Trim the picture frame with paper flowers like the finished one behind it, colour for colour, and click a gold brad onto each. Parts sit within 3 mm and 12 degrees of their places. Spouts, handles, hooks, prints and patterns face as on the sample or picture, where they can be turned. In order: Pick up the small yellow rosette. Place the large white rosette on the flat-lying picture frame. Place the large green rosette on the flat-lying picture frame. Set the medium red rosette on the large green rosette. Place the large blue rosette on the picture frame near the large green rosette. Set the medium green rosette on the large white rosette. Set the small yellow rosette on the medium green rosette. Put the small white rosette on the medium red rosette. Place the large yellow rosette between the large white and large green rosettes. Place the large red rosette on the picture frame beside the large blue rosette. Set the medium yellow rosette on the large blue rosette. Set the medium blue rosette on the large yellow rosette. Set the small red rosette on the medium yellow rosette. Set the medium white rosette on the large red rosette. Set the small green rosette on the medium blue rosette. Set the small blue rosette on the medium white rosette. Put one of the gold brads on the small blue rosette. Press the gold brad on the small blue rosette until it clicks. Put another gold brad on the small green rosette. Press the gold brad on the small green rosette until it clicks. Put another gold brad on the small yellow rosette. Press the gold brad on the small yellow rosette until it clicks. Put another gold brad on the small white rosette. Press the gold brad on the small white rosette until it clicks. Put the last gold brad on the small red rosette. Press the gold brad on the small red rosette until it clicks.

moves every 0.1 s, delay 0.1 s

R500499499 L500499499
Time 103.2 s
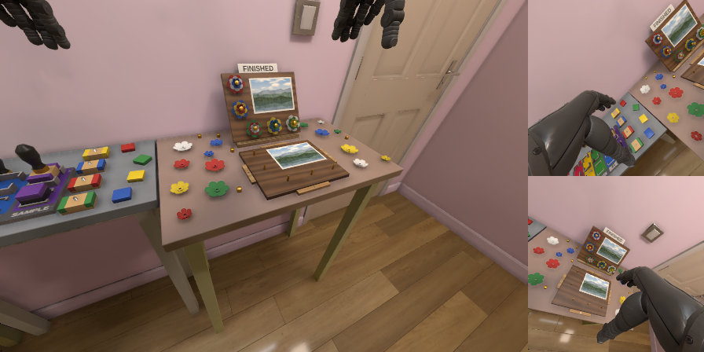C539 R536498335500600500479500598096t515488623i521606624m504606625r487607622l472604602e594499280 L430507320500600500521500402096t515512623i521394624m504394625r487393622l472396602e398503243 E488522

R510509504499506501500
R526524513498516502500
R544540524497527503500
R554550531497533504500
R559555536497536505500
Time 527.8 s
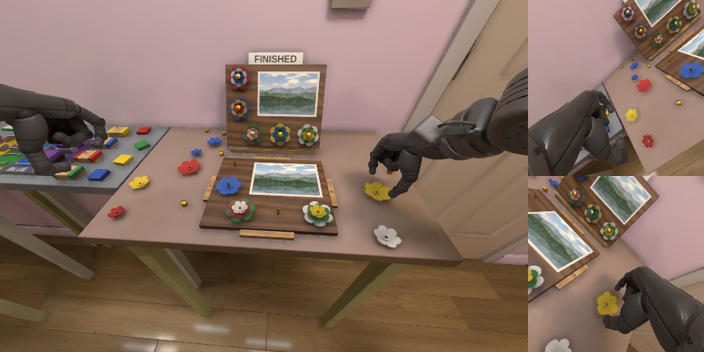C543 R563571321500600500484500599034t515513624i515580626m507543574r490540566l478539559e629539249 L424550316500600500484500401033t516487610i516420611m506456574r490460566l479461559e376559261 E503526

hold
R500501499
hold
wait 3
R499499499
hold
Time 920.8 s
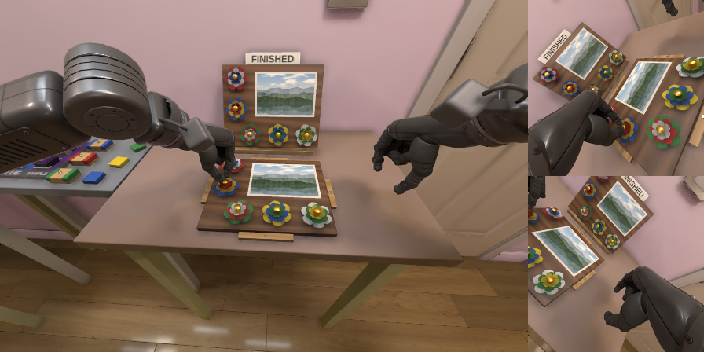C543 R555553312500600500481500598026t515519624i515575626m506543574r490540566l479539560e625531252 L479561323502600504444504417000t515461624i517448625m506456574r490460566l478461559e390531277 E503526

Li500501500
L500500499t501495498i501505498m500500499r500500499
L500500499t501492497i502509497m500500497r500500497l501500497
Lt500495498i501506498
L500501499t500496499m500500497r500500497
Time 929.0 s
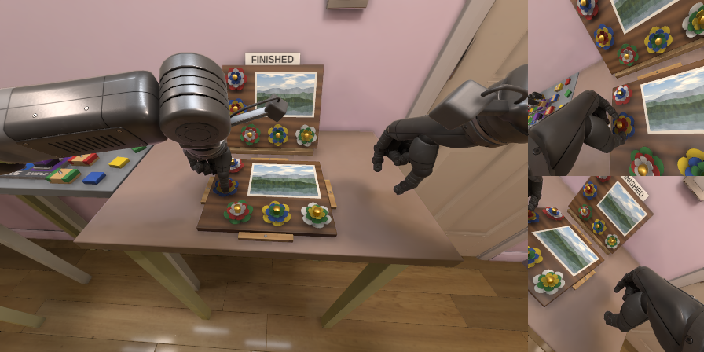C543 R555553312500600500481500598026t515519624i515575626m506543574r490540566l479539560e625531252 L477566323502600492535492407015t515474624i515432626m506456574r490460566l479461560e408523287 E503526

Lt500506500i499495499
Lt500509500i499490499
Li500491500
Lt500504500i500496500
L499498499
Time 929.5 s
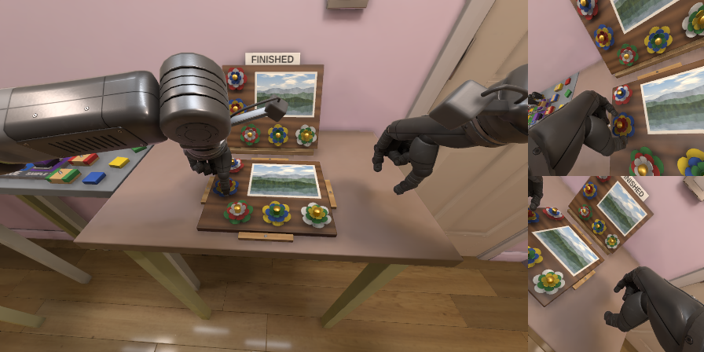C543 R555553312500600500481500598026t515519624i515575626m506543574r490540566l479539560e625531252 L478566323502600492535492407028t515482624i515423625m506456574r490460566l479461560e408523287 E503526

hold
hold
hold
L500498498502498500500e503494499
L501499497506494502500e507486499
L503500495509493503500e512479497
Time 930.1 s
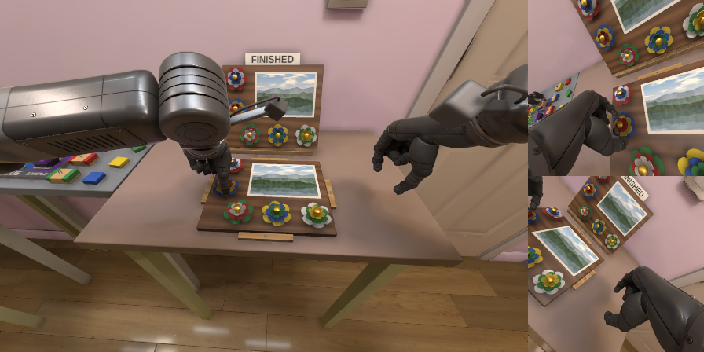C543 R555553312500600500481500598026t515519624i515575626m506543574r490540566l479539560e625531252 L478566323502600494537494407028t515483624i515424625m506456574r490460566l479461560e409520287 E503526

L503502495510493504500e514478497
L503502495509495504500e513482498
L501502496508498504500
L500501498507500503500t500497500i500501500
L499501499504500502500t501496500i501502500m500500498r500500498l500500499e506494499
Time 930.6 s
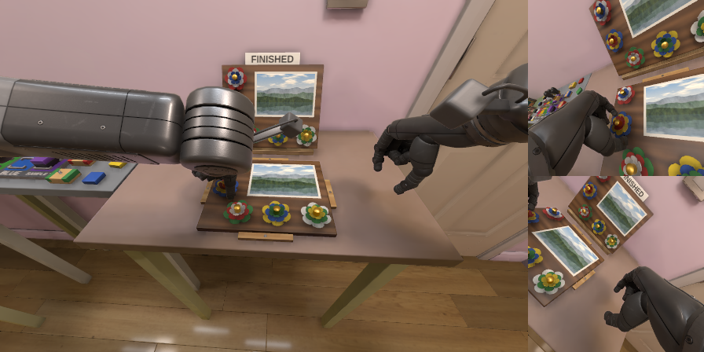C543 R555553312500600500481500598026t515519624i515575626m506543574r490540566l479539560e625531252 L479567321495599510545511411028t515483624i515424625m506456574r490460566l479461560e414513286 E503526

Lt500498500i500501500m500501500r500500499l499500500
Lt500497500i500502500m500500499r500500499l500500499e504491497
L499500499t500501500i500501500m500500501r500500501l500500501e501494497
L498499499500501500500t500501500e500493496
L498499499500503500500
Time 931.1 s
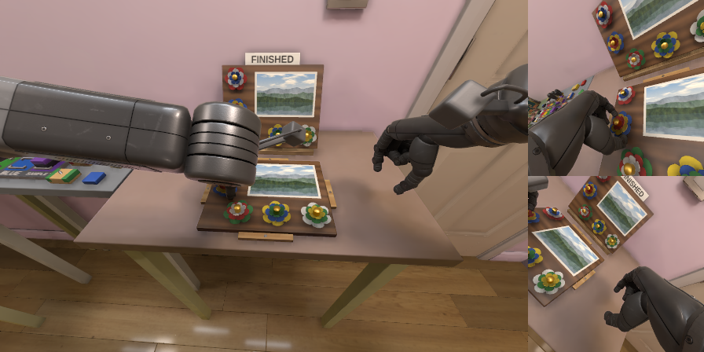C543 R555553312500600500481500598026t515519624i515575626m506543574r490540566l479539560e625531252 L479567322494599513545514412024t515481624i515426625m506456574r490460566l479461559e415509284 E503526

L497499498500504500500
L496499498500505500500
L497499498500505500500
L497499498500505500500
L498499498500504500500
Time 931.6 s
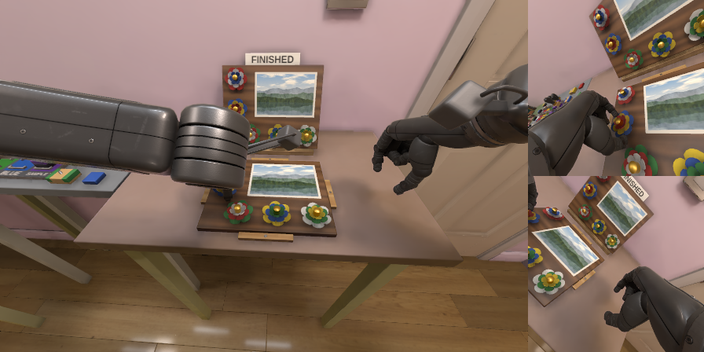C543 R555553312500600500481500598026t515519624i515575626m506543574r490540566l479539560e625531252 L478567321495599513538514408025t515481624i515426625m506456574r490460566l479461560e412510283 E503526

L498499499
hold
hold
hold
hold
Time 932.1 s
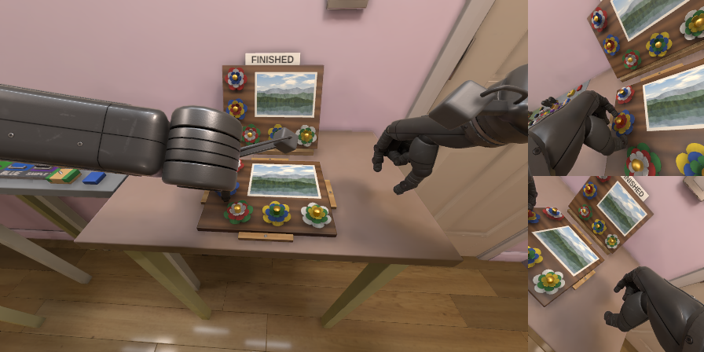C543 R555553312500600500481500598026t515519624i515575626m506543574r490540566l479539560e625531252 L477567321495599513535514407025t515481624i515426625m506456574r490460566l479461560e411510283 E503526

hold
hold
L499499499
hold
hold
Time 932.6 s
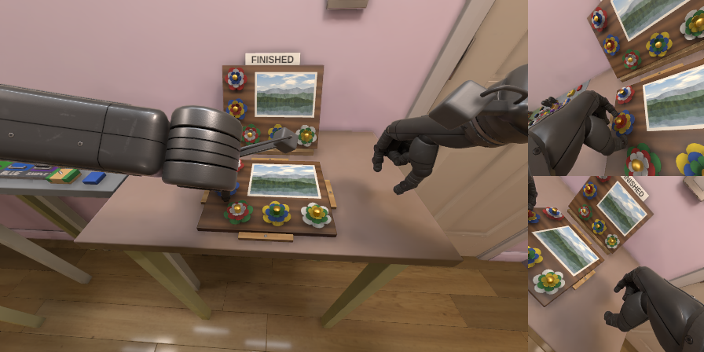C543 R555553312500600500481500598026t515519624i515575626m506543574r490540566l479539560e625531252 L477567321495599513535514407025t515481624i515426625m506456574r490460566l479461560e411510283 E503526

hold
hold
hold
hold
hold
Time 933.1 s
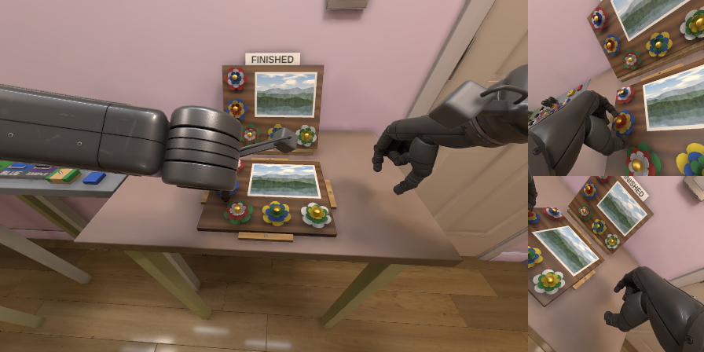C543 R555553312500600500481500598026t515519624i515575626m506543574r490540566l479539560e625531252 L477567321495599513535514407025t515481624i515426625m506456574r490460566l479461560e411510283 E503526

hold
hold
hold
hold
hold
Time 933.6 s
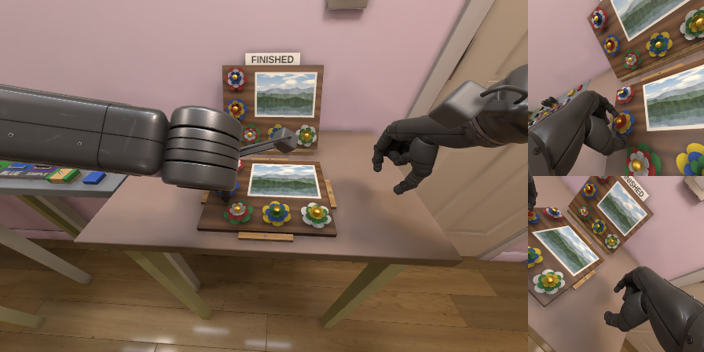C543 R555553312500600500481500598026t515519624i515575626m506543574r490540566l479539560e625531252 L477567321495599513535514407025t515481624i515426625m506456574r490460566l479461560e411510283 E503526

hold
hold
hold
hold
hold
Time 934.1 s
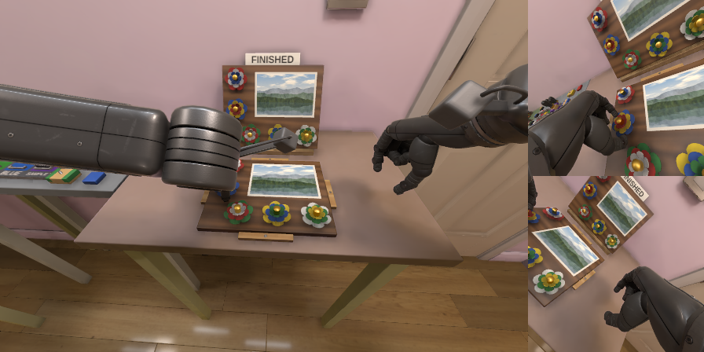C543 R555553312500600500481500598026t515519624i515575626m506543574r490540566l479539560e625531252 L477567321495599513535514407025t515481624i515426625m506456574r490460566l479461560e411510283 E503526

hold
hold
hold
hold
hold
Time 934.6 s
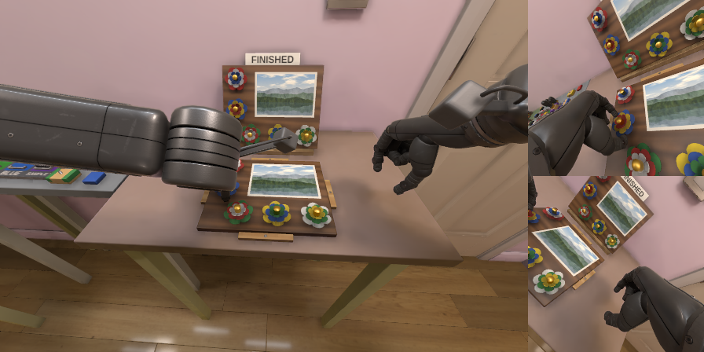C543 R555553312500600500481500598026t515519624i515575626m506543574r490540566l479539560e625531252 L477567321495599513535514407025t515481624i515426625m506456574r490460566l479461560e411510283 E503526

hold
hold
L499498500
L499497500499500499500
L499496501495502498500
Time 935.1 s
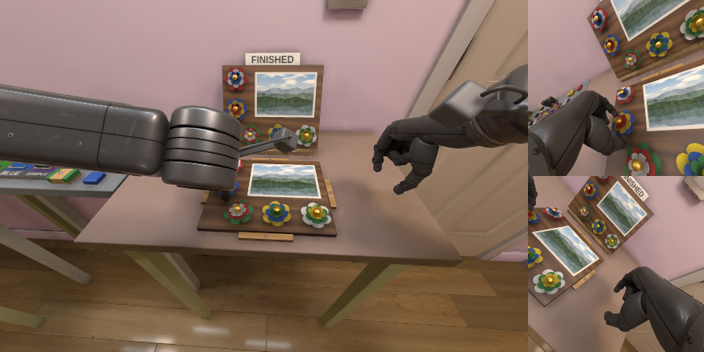C543 R555553312500600500481500598026t515519624i515575626m506543574r490540566l479539560e625531252 L477567321495599513535514407025t515481624i515426625m506456574r490460566l479461560e410510283 E503526

L497495502491505496500t500497500i500501500
L496495503489506496500m500500499r500500499l500500499
L496496503489506496500i500502500m500500498r500500498l500500498
L498497503492504498500t500496500i500503500m499500500r499500500l501500500
L498499503495502499500i500504500m500500501r500500501l500500501
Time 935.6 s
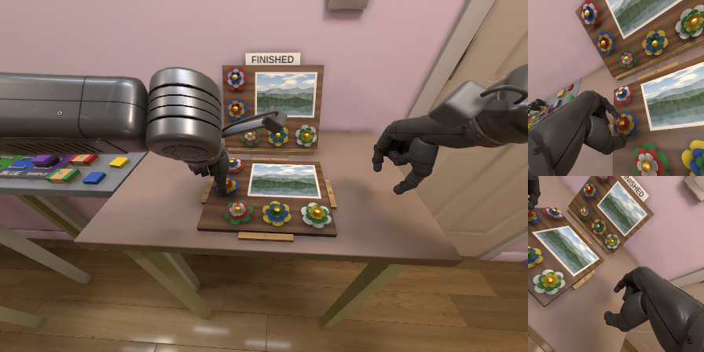C543 R555553312500600500481500598026t515519624i515575626m506543574r490540566l479539560e625531252 L476566322501600497528497404022t515478624i515427625m506456573r490460565l479461559e405513281 E503526

L499500501498500499500r500500501l500500501
L499500500500499500500t500498499m501500500r500500499l500500499
L499500500501499500500t500499500i499500500m500500501r499500500l501500500
L500500500501499500500r500499500
L500500499500499500500t500499500i500501500m500500499r500500499l500500499
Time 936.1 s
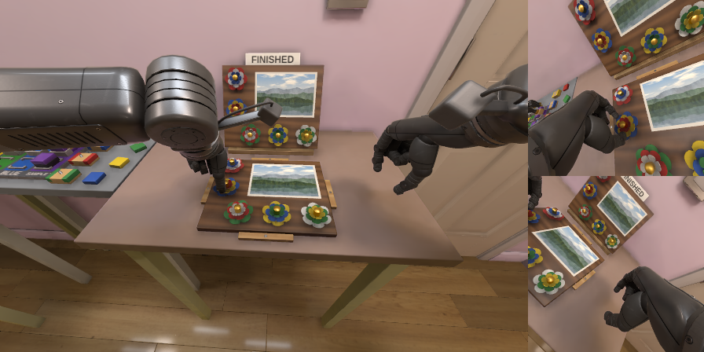C543 R555553312500600500481500598026t515519624i515575626m506543574r490540566l479539560e625531252 L476566323502600494528494404016t515475624i515430625m507457574r490460566l479461559e405514282 E503526

L500499499499499500500t500499500m499500500r501500500l500499500
L500499499499498499500t500498500
L500499499499497499500t500498500i500501500m500500499r500500499l500500499
L500499498500495500500t499500500i500499500m501500500r499500501l500501500
L501499499500493500500t500498500i500501500m500500499r499500499l500500499
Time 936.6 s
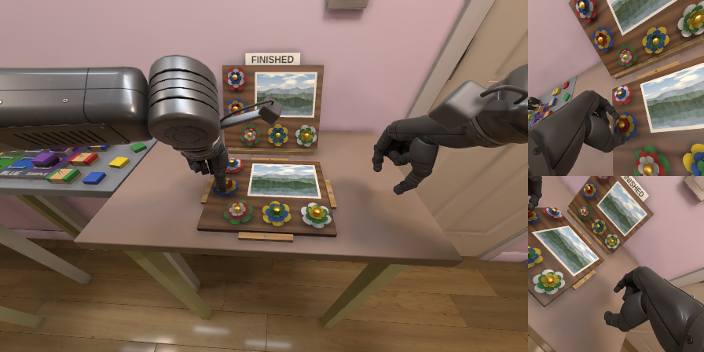C543 R555553312500600500481500598026t515519624i515575626m506543574r490540566l479539560e625531252 L476566323503600493531493405014t515473624i515431625m506457573r490460565l479461559e406513282 E503526

L501499499500492500500i500502500m500500498r500500499
L501499499500493500500r500499498l500499498
L500499499500494500500t501498500i500502500m500500498r500499498e507495501
L500499499500495500500t501501500i499500500m500500502r500500502l500500501
L500499499500497500500r500500502
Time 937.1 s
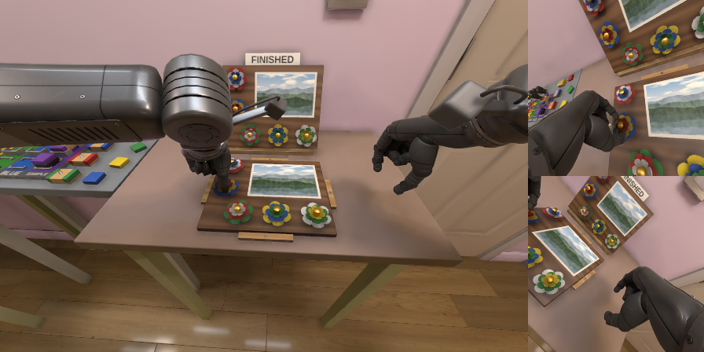C543 R555553312500600500481500598026t515519624i515575626m506543574r490540566l479539560e625530252 L477566323503600493543493410013t515473624i515433625m506457571r490459563l478460557e410511283 E503526

hold
Lt500501500r500500501l501500501
Li500501500
hold
hold
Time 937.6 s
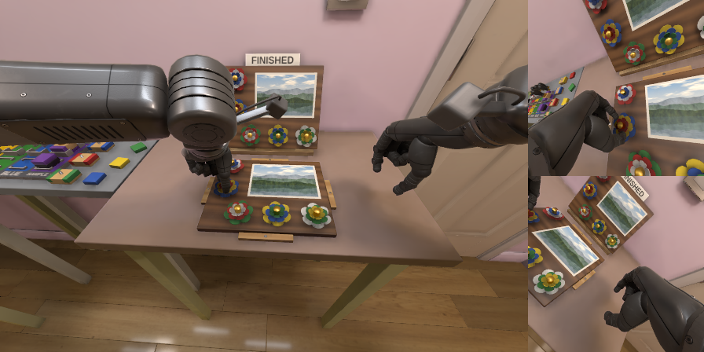C543 R555554312500600500481500598026t515519624i515575626m506543574r490540566l479539560e625531252 L477566323503600493544492411015t515474624i515432625m506457573r490460566l479460559e410512283 E503526

hold
hold
hold
hold
Lt500499500
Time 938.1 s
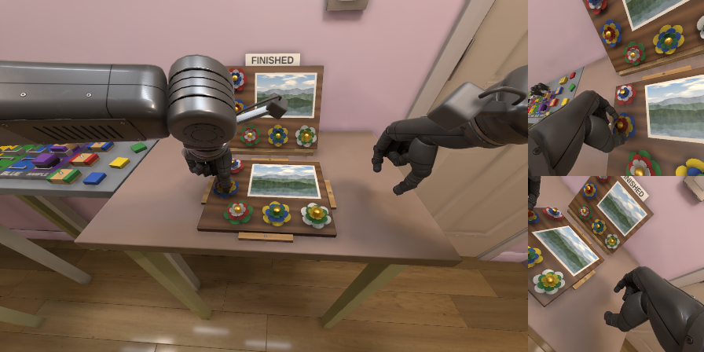C543 R555554312500600500481500598026t515519624i515575626m506543574r490540566l479539560e625531252 L477566323503600493544493411015t515474624i515432625m506457573r490460566l479460559e410512283 E503526

hold
L499499499501499500500t500501500i500499500
L499499500501497500500
L499499500501496500500
L500499500500496500500t501501500m500500501
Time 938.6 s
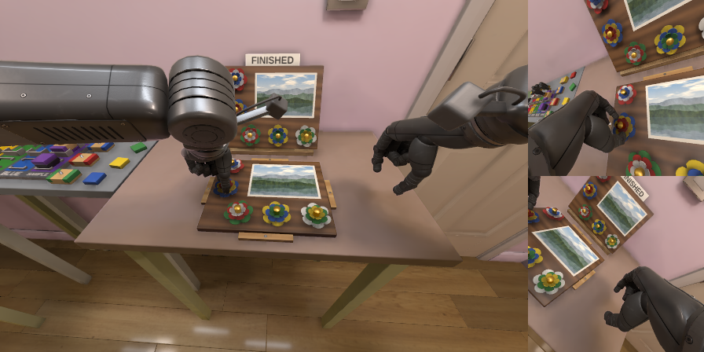C543 R555554312500600500481500598026t515519624i515575626m506543574r490540566l479539560e625531252 L477566323503600494547493412016t515475624i515431625m506457574r490460566l479460559e411511283 E503526

L500499500500496500500
L501499500500495500500
L501499499500496500500
L500499499500497500500
L499499499500498500500t500502500i500498500
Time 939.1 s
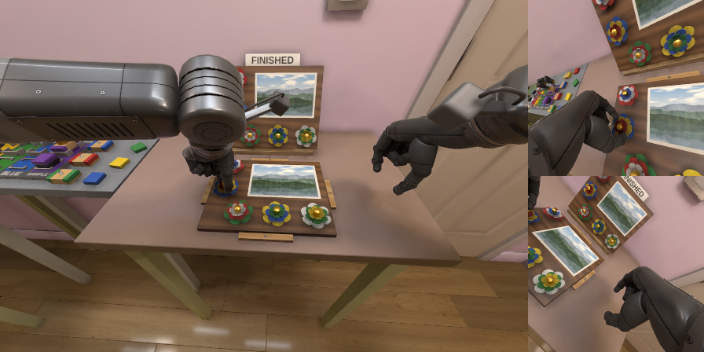C543 R555554312500600500481500598026t515519624i515575626m506543574r490540566l479539560e625531252 L478566323504600494553493415017t515476625i515431625m507457574r490460566l479460559e413511284 E503526

L499498499
L499497498t499504500i500496500
L499496499i500496500
L499495499t500503500i500496500
L499496499500502500500t500507500i500493500
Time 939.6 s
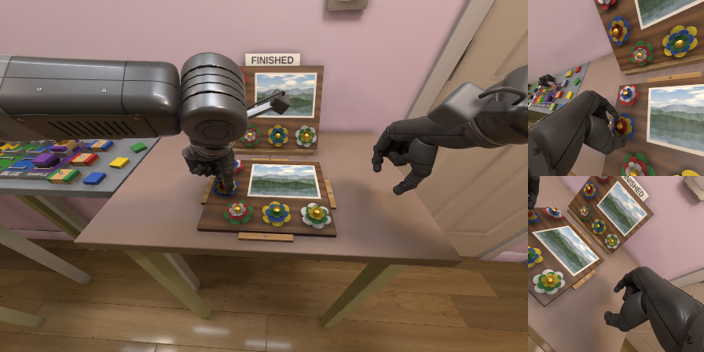C543 R555554312500600500481500598026t515519624i515575626m506543574r490540566l479539560e625531252 L478566323504600494554493416023t515480625i515426625m506457574r490460566l479460559e413510284 E503526

L500498499501504500500t500507500i500494500
L500498499501507500500
L500498499501510500500
L499498498501513500500
L499498498502516500500
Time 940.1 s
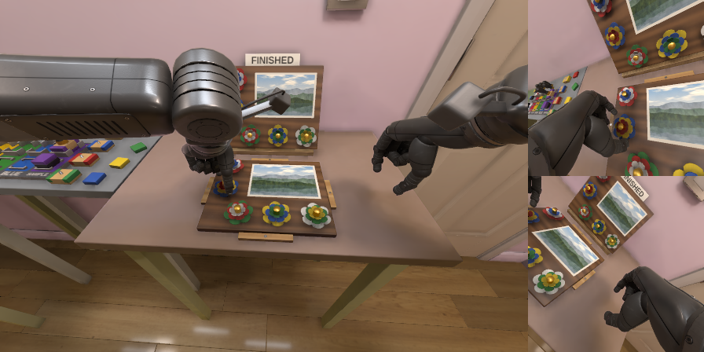C543 R555554312500600500481500598026t515519624i515575626m506543574r490540566l479539560e625531252 L478565323503600495544494410033t515487625i515420625m506457574r490460566l479460559e410511283 E503526

L500497499502518500500
L500497499502519500500e484504493
L500498499502519499500
L500498499502518499500
L500498499502518500500
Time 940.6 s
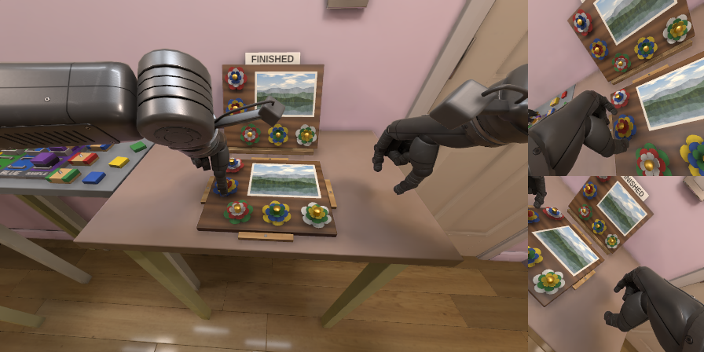C543 R555553312500600500481500598026t515519624i515575626m506543574r490540566l479539560e625531252 L478564323502600498513497401033t515487625i515420625m506457574r490460566l479460559e402514280 E503526

L500498498502519500500
L500499498502519500500
L499499499502519500500
L499500499502518500500e488508494
L500500499502518499500
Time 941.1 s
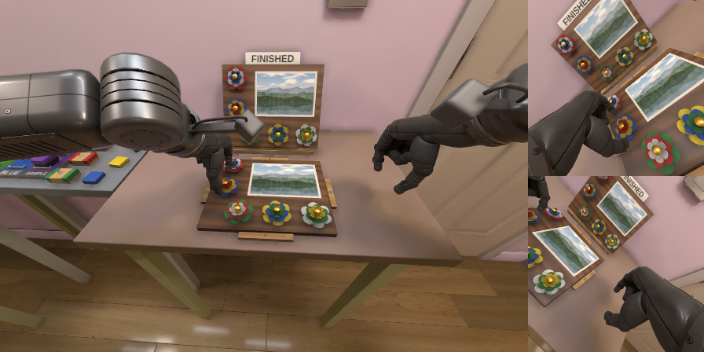C543 R555553312500600500481500598026t515519624i515575626m506543574r490540566l479539560e625531252 L478563323501600501479501402033t515487625i515420625m506457574r490460566l479460559e395519277 E503526

L500500499502517499500
L500500499502516500500
L500499499501513500500
L500500499501510500500
L499499499501507500500
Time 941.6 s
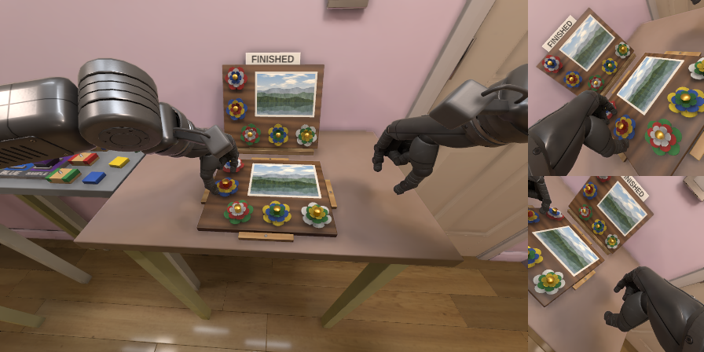C543 R555553312500600500481500598026t515519624i515575626m506543574r490540566l479539560e625531252 L479564323502600503453503412033t515487625i515420625m506457574r490460566l479460559e391523275 E503526

hold
L500499499
hold
hold
L500499499500501500500
hold
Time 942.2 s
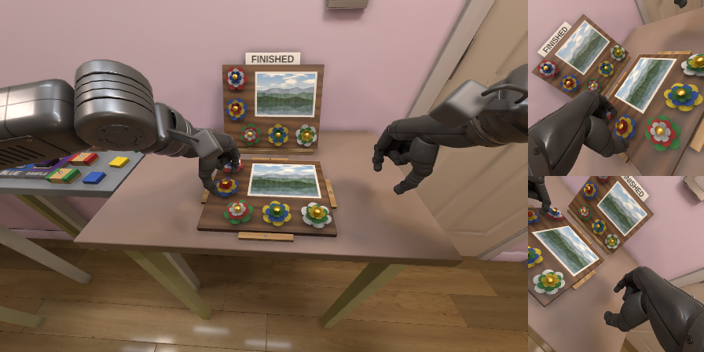C543 R555553312500600500481500598026t515519624i515575626m506543574r490540566l479539560e625531252 L478564323502600504449504414033t515487625i515420625m506457574r490460566l479460559e390523275 E503526

hold
L499502498500499500500
L499505498500498500500
L500507499
L500507499500499500500
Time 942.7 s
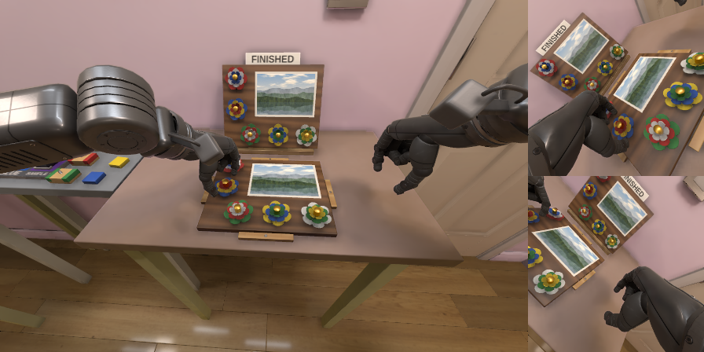C543 R555553312500600500481500598026t515519624i515575626m506543574r490540566l479539560e625531252 L478566323502600504450504413033t515487625i515420625m506457574r490460566l479460559e390524275 E503526

L500505499
L499503499t500498500i500501500
hold
hold
L500499499500503500500
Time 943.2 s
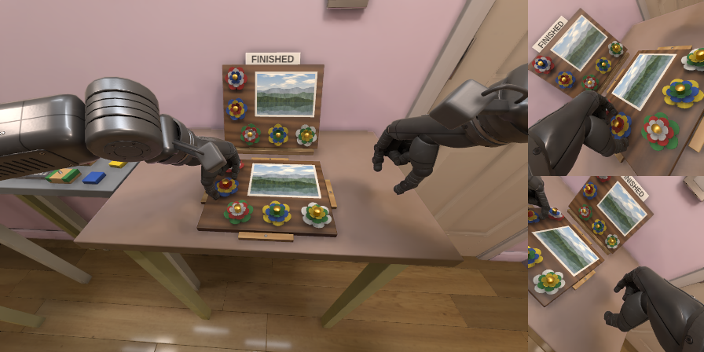C543 R555553312500600500481500598026t515519624i515575626m506543574r490540566l479539560e625531252 L478568323502600504451504413031t515485625i515421625m506457574r490460566l479460559e390525275 E503526

L500499499500506499500e498500498
L500499499500509499500
L499499499500511500500
L500499500500513500500
L500499500500513500500
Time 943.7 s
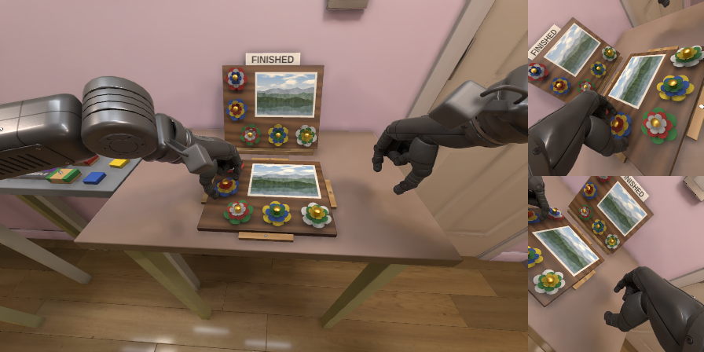C543 R555553312500600500481500598026t515519624i515575626m506543574r490540566l479539560e625531252 L478568323502600503437504422031t515485625i515421625m506457574r490460566l479460559e388527274 E503526

L500499499500513500500
L499498499500512500500
L499499499500510500500
L500499499500507499500t500503500i500498500
hold
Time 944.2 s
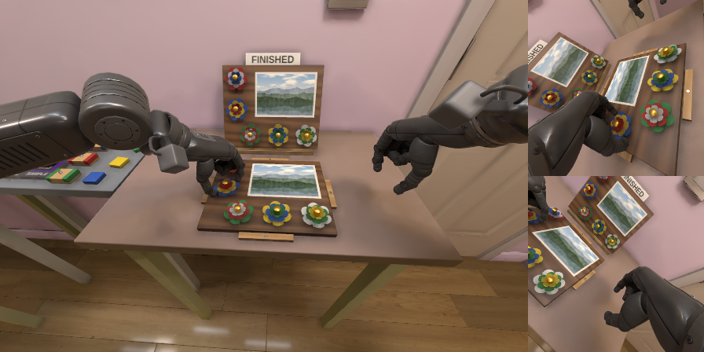C543 R555553312500600500481500598026t515519624i515575626m506543574r490540566l479539560e625531252 L479568323503600502423504436032t515485625i515421625m506457574r490460566l479460559e387529274 E503526

L499498499500500500500
L499497499500498501500
L500495499
L500492498500499500500
L500490499
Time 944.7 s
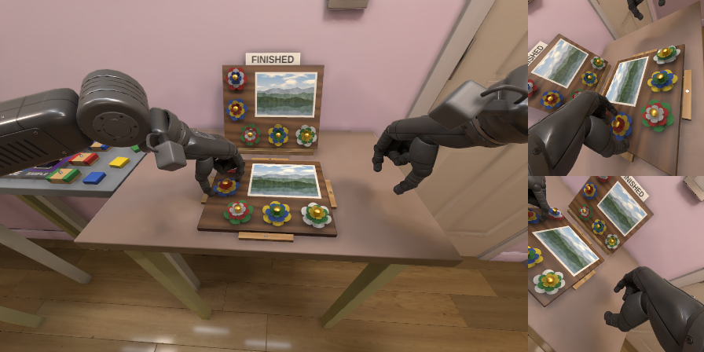C543 R555553312500600500481500598026t515519624i515575626m506543574r490540566l479539560e625531252 L478566323503600502424504435035t515488625i515419625m506457574r490460566l479460559e387529274 E503526

L500492499
hold
hold
hold
L499499499500498500500t500494500i500506500
L499499499500496500500t500488500i500511500
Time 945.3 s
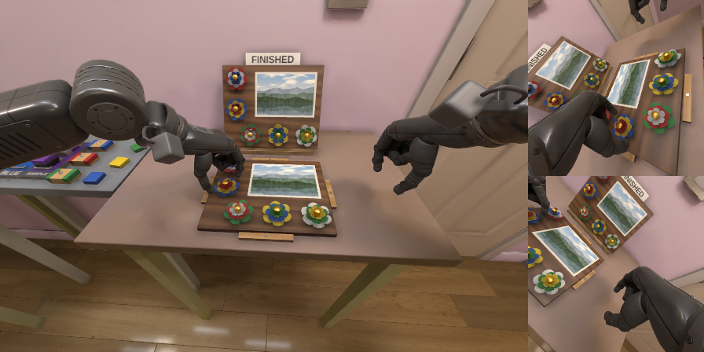C543 R555553312500600500481500598026t515519624i515575626m506543574r490540566l479539560e625531252 L478565323503600502425504434033t515487625i515420625m506457574r490460566l479460559e387528274 E503526

L500499499500495500500t500496500i500503500m500500499r500500499
L500499499500495500500t500497500i500502500m500500498r500500498l500500499
L500499499500495500500t500498500i500504500m500499500r500501500l500501500e502494500
Re501499499 L500499499500496500500t500496500i500505500m500500501r500500501
L500499500500496500500t500499500i500501500r500500501
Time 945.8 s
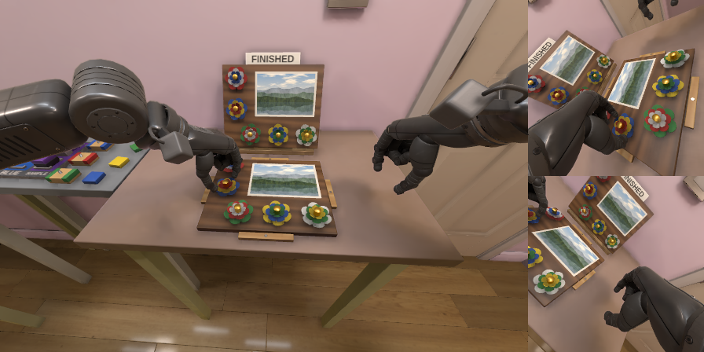C543 R555553312500600500481500598026t515519624i515575626m506543574r490540566l479539560e625530252 L478565323503600502431504428020t515478625i515429625m507456574r490460566l479461559e388526273 E503526

L500499499500497500500t500496499i500503499m500500499r500499499l500500499
L500499499500498501500t500498500i500502500m499500500r500499500l500499500
L500499499500498501500t500497500i500503500m500500499r500500499
L500500500t500498500m500500499r500500499l500500499
L500501499t500499500i499500500m500500501r500501501l500500501
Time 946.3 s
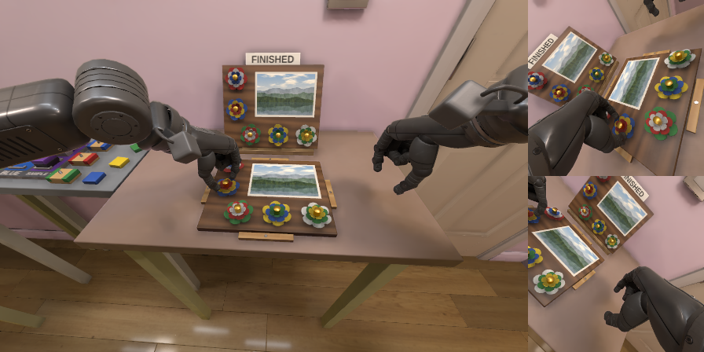C543 R555553312500600500481500598026t515519624i515575626m506543574r490540566l479539560e625530252 L479565323502600502434503425016t515475624i515432625m506457573r490459565l478461559e389525274 E503526

L500501500t500501500i500499500
L501500500501501500500t500501500r500500501
L501499500501504499500
L501499499500507499500
L499499499500510500500
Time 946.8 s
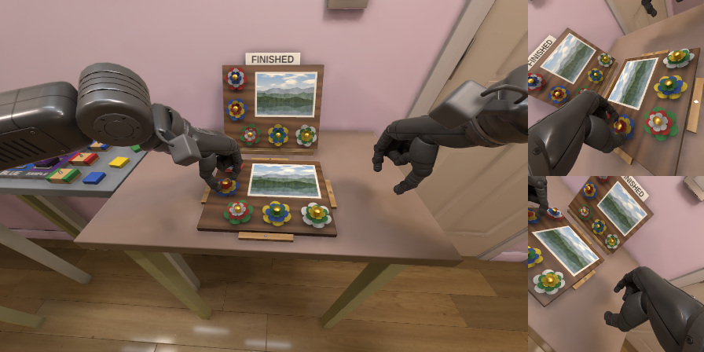C543 R555553312500600500481500598026t515519624i515575626m506543574r490540566l479539560e625530252 L479565323503600502430504429017t515475624i515431625m506457574r490460566l478461560e388526274 E503526

L499499499500512500500
L500499499500511500500
L500499499500509500500
L500499499500504500500
L499498499500499500500
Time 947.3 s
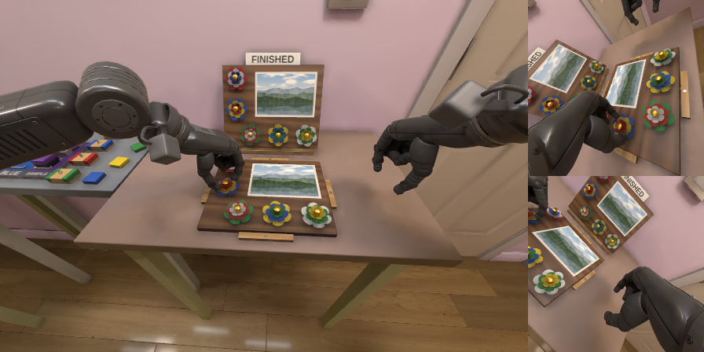C543 R555553312500600500481500598026t515519624i515575626m506543574r490540566l479539560e625530252 L479566323503600502420503441017t515475624i515431625m506457574r490460566l478461560e388529275 E503526

L499497498500496500500
L498496498500496500500
L499496498
L499495499
hold
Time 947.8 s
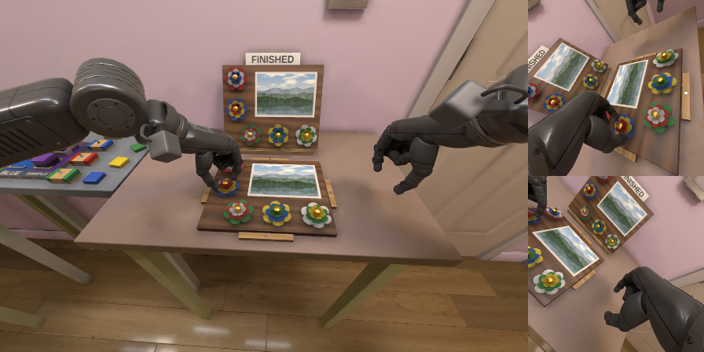C543 R555553312500600500481500598026t515519624i515575626m506543574r490540566l479539560e625530252 L479564323503600502422503437017t515475624i515431625m506457574r490460566l478461560e388528274 E503526

hold
hold
L500495499
L500491500500499500500
L500488502500496500500
L500487503500492500500
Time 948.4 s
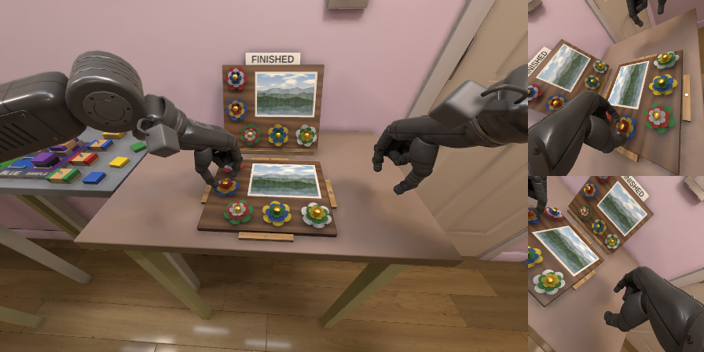C543 R555553312500600500481500598026t515519624i515575626m506543574r490540566l479539560e625530251 L479562323502600502423503436017t515475624i515431625m506457574r490460566l478461560e388526274 E503526

L500489506500488500500
L500492508500485500500e507489502
L501494510501483500500e508487502
L501495510501482500500e510487503
L501497510500481500500
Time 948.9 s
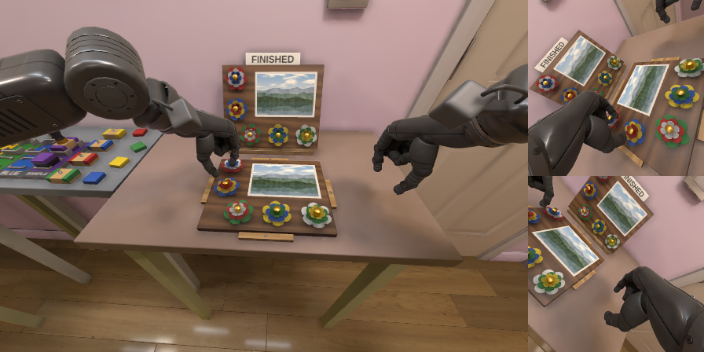C543 R555553312500600500481500598026t515519624i515575626m506543574r490540566l479539560e625530252 L479558327502600503441503420017t515475624i515431625m506457574r490460566l478461560e392520275 E503526

L500497510500481500500
L500498510500481500500
L500498510501481500500
L501499511501482500500
L501500511500482500500
